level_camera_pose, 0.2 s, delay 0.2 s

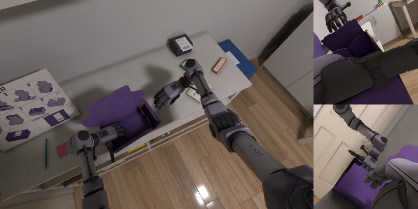R 50 749 346, -36 89 -26, -76 -45 -47, 84, tips 16 5 126, 26 103 124, 5 105 128, -16 101 123, -38 95 107. L -209 836 178, 24 97 6, -78 23 -59, 73, tips 120 3 40, 24 -84 124, 5 -84 121, -14 -83 119, -42 -112 96. Base. Camera 1662, 0 91 42, 100 0 0
R512687336464589474424455453084t500500500i500500500m500500500r500500500l500500500 L448709295524597506422523441073t500500500i500500500m500500500r500500500l500500500 B500500500

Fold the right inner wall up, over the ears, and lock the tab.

R513687336464589474424455453057t501508499i498482503m500476500r502481502l503487503 L448713293521598502422518440072i500501500m500501501r500501501l500498499
